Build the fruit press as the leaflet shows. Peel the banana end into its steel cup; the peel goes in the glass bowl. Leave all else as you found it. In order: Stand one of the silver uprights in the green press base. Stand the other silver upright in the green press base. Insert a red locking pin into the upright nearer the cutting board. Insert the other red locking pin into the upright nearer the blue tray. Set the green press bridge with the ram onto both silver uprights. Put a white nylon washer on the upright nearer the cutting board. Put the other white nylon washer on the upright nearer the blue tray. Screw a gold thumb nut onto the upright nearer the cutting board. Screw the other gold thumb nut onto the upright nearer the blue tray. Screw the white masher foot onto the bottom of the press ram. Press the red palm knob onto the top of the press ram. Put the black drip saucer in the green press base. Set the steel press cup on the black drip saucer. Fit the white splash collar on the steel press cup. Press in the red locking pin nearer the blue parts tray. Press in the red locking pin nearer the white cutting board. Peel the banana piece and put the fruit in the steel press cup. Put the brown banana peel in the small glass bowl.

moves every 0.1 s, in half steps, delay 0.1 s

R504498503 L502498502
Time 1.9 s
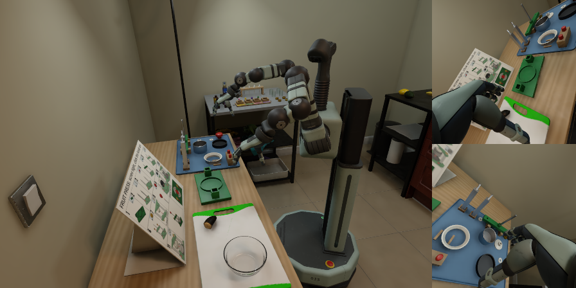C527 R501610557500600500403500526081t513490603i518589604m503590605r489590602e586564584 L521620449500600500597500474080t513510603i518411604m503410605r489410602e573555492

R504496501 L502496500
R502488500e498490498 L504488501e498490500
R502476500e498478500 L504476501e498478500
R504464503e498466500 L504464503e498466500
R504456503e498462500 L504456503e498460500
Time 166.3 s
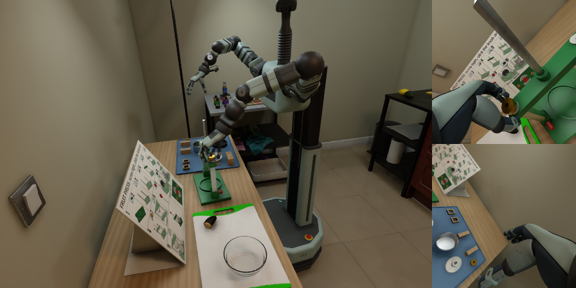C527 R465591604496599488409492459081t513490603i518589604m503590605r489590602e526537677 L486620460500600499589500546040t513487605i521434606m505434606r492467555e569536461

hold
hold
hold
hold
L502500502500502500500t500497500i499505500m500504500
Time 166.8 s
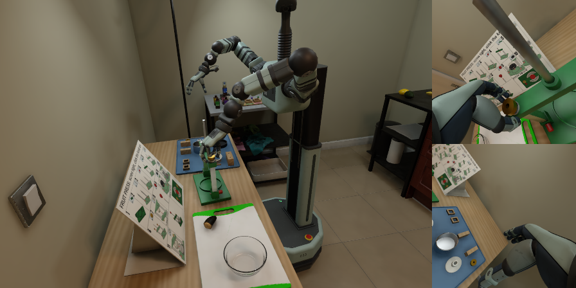C527 R465591604496599488409491459081t513490603i518589604m503590605r489590602e526537677 L487620460499600500587501549040t513487605i521434606m505434606r492467555e568536462

Lt500495500i499506500m500505500
L504500501502502498500t500495500i500507500m500505500
L504498501502504498500t500495500i500507500m500506500
L502498498500508500500t500496500i500507500m500506500
L502498500500518502500t500495500i500503500m500506500
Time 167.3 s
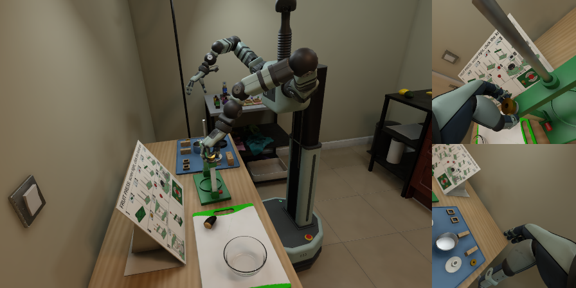C527 R465591604496599488409492459081t513490603i518589604m503590605r489590602e526537677 L487620461500600501588499547027t513482605i520442606m505441606r492467555e569536461

L504498501500550500500t499500500i500501499m500506500
L504498501500586500500t500498500i500505499m500501500
L502498500500606502500t500492498i499508498m500502498r500500499
L502498500498604502500t501486497i499511498m500503498r500500497
L502498500498580502500t501483495i498510497m500506497
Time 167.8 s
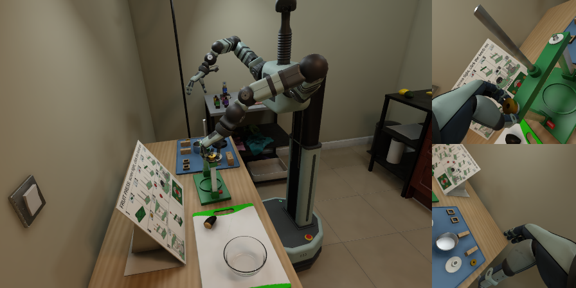C527 R465591604496599488409491459081t513490603i518589604m503590605r489590602e526537677 L487620460500600500598500478022t513480605i520444606m505446605r492466554e574542457

L502498502500554502500t501485496i498511497
L503498505500540500500t501485496i498512496r500500498
L504496503498536500500r500500498
L504496503500536500500r500500498
L504496503500540500500
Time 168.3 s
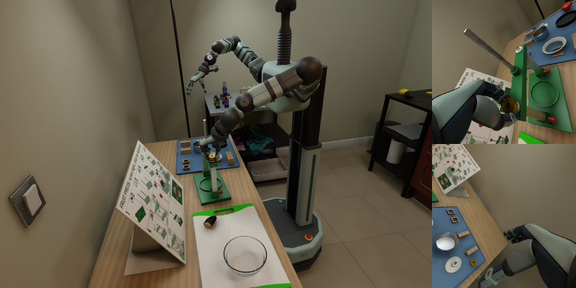C527 R465591604496599488409492459081t513490603i518589604m503590605r489590602e526537677 L487620460500600500583500444021t513480604i520444606m505448604r492466551e569542458

L504498503500564500500i498512497m500504499r500500498
L502498502498590500500
L502498502498604500500
L504498503500606500500r500499498
L506498503500608500500
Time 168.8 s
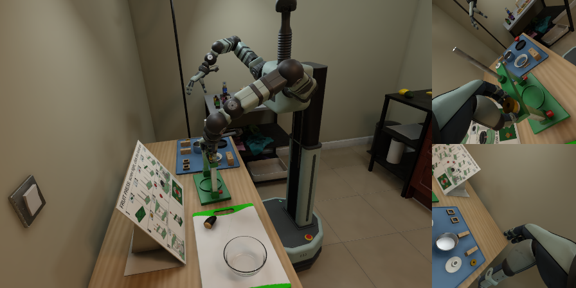C527 R465591604496599488409492459081t513490603i518589604m503590605r489590602e526537677 L486620460500600500527500404021t513479604i520444606m505448605r492466549e550546465

L506498501498608500500
L506498501498608500500e419552554
L506498501498608498500r500499499
L506498503500606498500
L504498501500602500500
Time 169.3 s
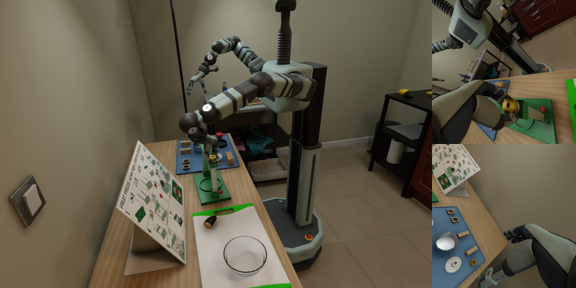C527 R465591604496599488409491459081t513490603i518589604m503590605r489590602e526537678 L487620461500600500435500424021t513479604i520444606m505448605r492465547e532558478

L504498499498578500500
L506498499498552500500
L506498499500538500500
L506498499500534500500
L504498499500534500500
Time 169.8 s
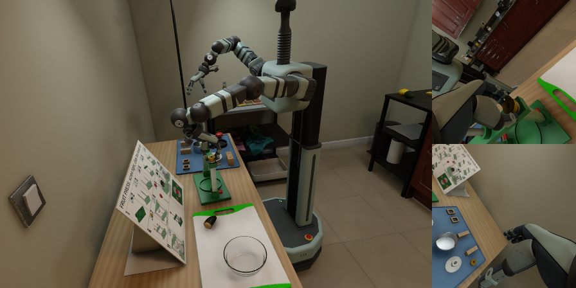C527 R465591604496599488409492459081t513490603i518589604m503590605r489590602e526537678 L487620461500600500403500475021t512480604i520444606m505447605r492465547e528559483

L504498501500540500500
L504498501498564500500
L504498499498582502500e482486540
L504498501500562500500
hold
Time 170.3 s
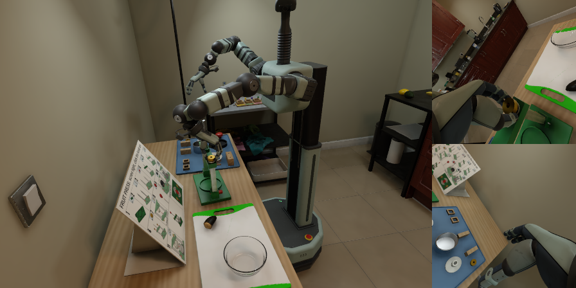C527 R465591604496599488409491459081t513490603i518589604m503590605r489590602e526536678 L487620461500600500404500526021t513480604i520444606m505447605r492465547e524556490

hold
hold
L504498499
hold
hold
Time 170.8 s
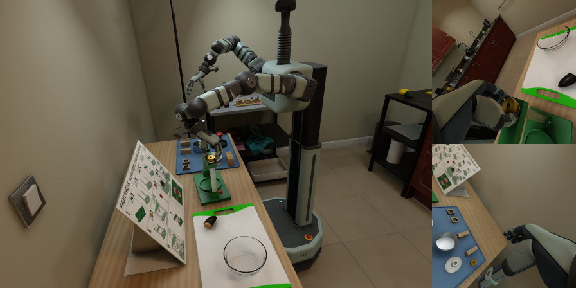C527 R465591604496599488409492459081t513490603i518589604m503590605r489590602e526537678 L487620461501600500404500528021t513480604i520444606m505448605r492465547e524556490

Lt501492498i499506498m500502499
Lt500501500i500501500m500501500
L504498501500498502500i500499500m500499500
L504498501500496502500
L504498499500492500500t500500499i500499500m500498500
L504498499500482500500t500501500i500499500
L504498499500450500500t500504500i500495500m500494500
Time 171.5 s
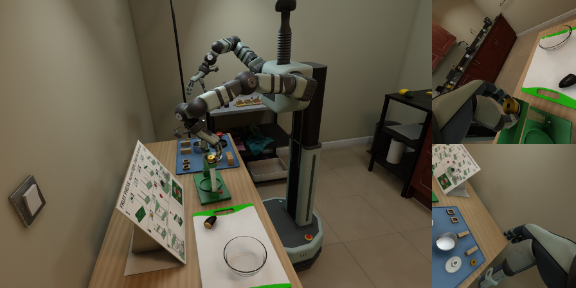C527 R465591604496599488409491459081t513490603i518589604m503590605r489590602e526537678 L487620461500600500403500523025t512482604i520442606m505446605r492465547e525556489

L504500501502416502500t500508500i500492499m500488500r500501504
L506500501502396502500t500506500m500489500
L504500501502392500500t500503500m500494500r500501505
L504498501502392500500t500499500r500501505
L504498501502392502500m501500500r500501505
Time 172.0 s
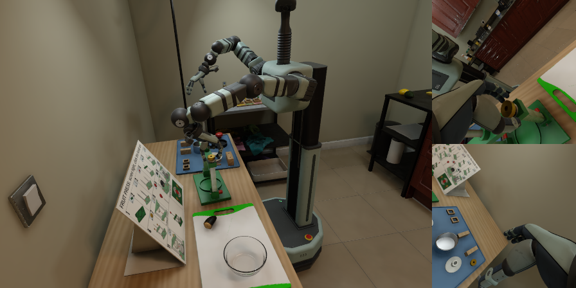C527 R465591604496599488409492459081t513490603i518589604m503590605r489590602e526537678 L487620461500600500415500447042t512489604i520434605m505434605r492466551e530558479

L504498503500392502500r500500503
L506498503500394500500
L504498501502394500500
L502498500502394500500
L502498500502394500500
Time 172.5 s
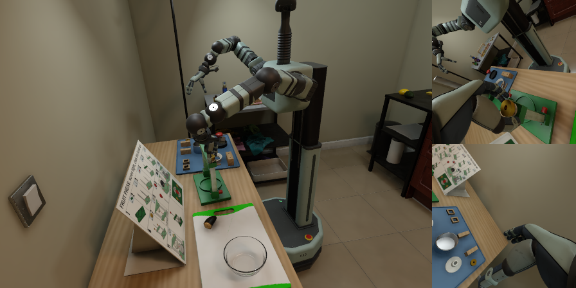C527 R465591604496599488409491459081t513490603i518589604m503590605r489590602e526537678 L487620460500600500505500400040t512487604i520434605m506434605r492466555e547547466

L502498500500394502500
L502498500500394502500
L502498500500392500500e591496463
L502498500502392500500
L500498500502392500500
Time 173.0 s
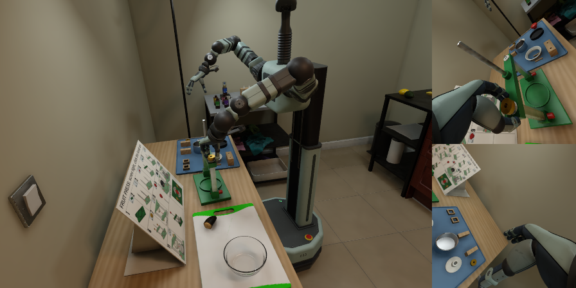C527 R465591604496599488409491459081t513490603i518589604m503590605r489590602e526537677 L487620460500600500579500439040t512487604i520434605m506434605r492466555e571543457

L500498502500392502500
L500500502500392500500
L500500500500392500500
L500498500500400500500
L500498502500434502500
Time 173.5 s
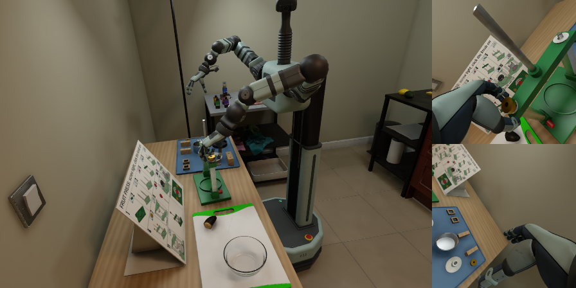C527 R465591604496599488409491459081t513490603i518589604m503590605r489590602e526537677 L487620460500600500595500530040t512487604i520434605m506434605r492466555e571537460

hold
hold
hold
hold
hold
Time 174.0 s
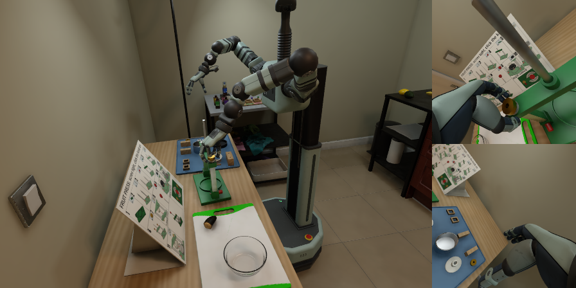C527 R465591604496599488409491459081t513490603i518589604m503590605r489590602e526537677 L487620460499600500588501548040t512487604i520434605m506434605r492466555e568536461

Lt500497500i500504500m500503500
L500500502500502498500t500495500i500505500m500505500
Li500505500
L502498500500504500500t500496500i500505500m500505500
L502498498500508500500t500496500i500505500m500505500
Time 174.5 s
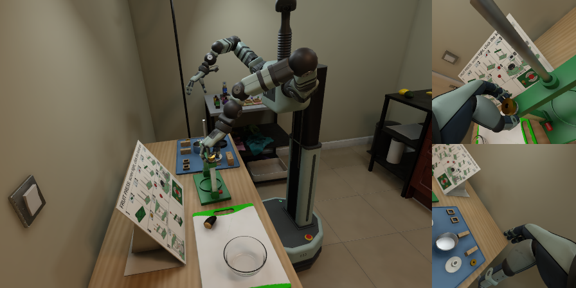C527 R465591604496599488409492459081t513490603i518589604m503590605r489590602e526537677 L487620461500600500588500547031t512483604i520439605m506439605r492466555e568536461

L504498499500518500500t500496500i500505500m500505500
L504498501500550500500t500496500i500506500m500505500
L502498500500584500500t500501500i499501500m500505500e539538468
L502498500500604502500t500496499i499503499m500501499
L502498500500610502500t500489498i499505499m500502499r500500498
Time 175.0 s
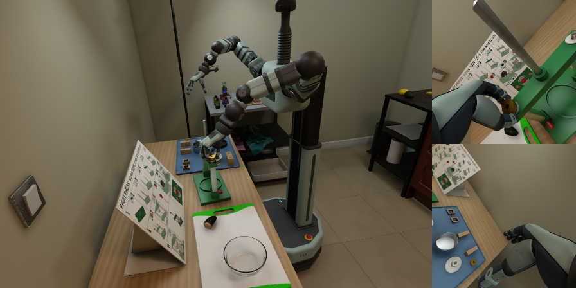C527 R465591604496599488409491459081t513490603i518589604m503590605r489590602e526537677 L487620460501600500600499506025t513482605i520443606m506445606r492466555e575542456

L502498500498610502500t501484496i499507498m500503498
L501498504498608500500i499508498r500500497
L503498507500608500500t500486496i499511497m499506498
L503498505500608500500r500500498
L506498503500608500500r500500498
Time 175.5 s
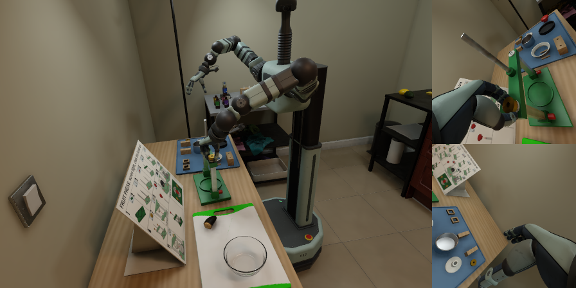C527 R465591604496599488409492459081t513490603i518589604m503590605r489590602e526537677 L486620460500600500561500421021t513478604i520442606m505446604r492466552e560544461

L506498503500608500500t500491498i499509498m500502500r500500498
L506498503500608500500r500500498
L506498503498606500500r500500498
L506498503498606498500t500490498r500499498
L506498503498608498500
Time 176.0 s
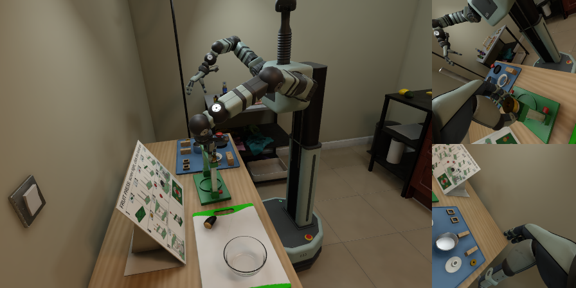C527 R465591604496599488409492459081t513490603i518589604m503590605r489590602e526537677 L487620460500600500469500405021t512478604i521442606m505446605r492466549e537554473

L506498501500606500500e446542550
L504498499500606500500
L504500501498606500500t501491498r500499499
L504500499498608500500
L504498499498608500500
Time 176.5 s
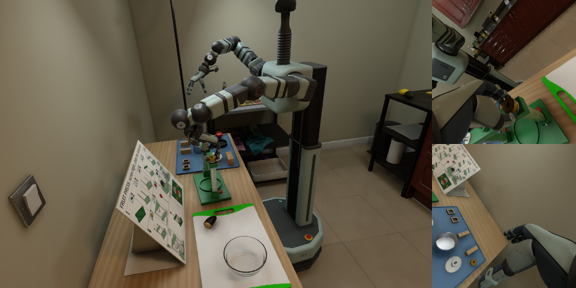C527 R465591604496599488409491459081t513490603i518589604m503590605r489590602e526537678 L487620461500600500404500471021t512478604i521443606m505446605r492465548e527558484

L504498499498600500500
L504498499500562498500t502489497i498509497m501503498
L504498499t503487497i498510497m500504498
L504498499502504500500t502489498i498509498m500503499
Lt502490498i499508498m500501500
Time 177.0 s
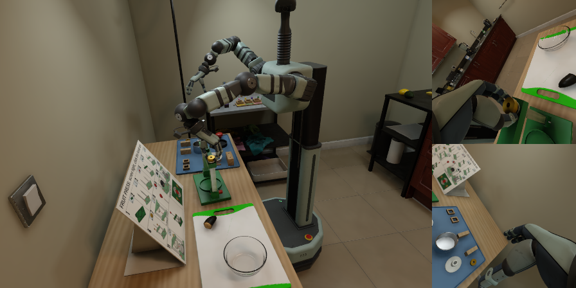C527 R465591604496599488409492459081t513490603i518589604m503590605r489590602e526537677 L487620461501600500404501528021t512479604i520443606m505446604r492464547e524557490

hold
Lt501492498i499506498
Lt500497500i499502500m500501500
L504500499498498500500t500501500i500499500m500500499
Lm500499500
L504500499500496502500i500499500
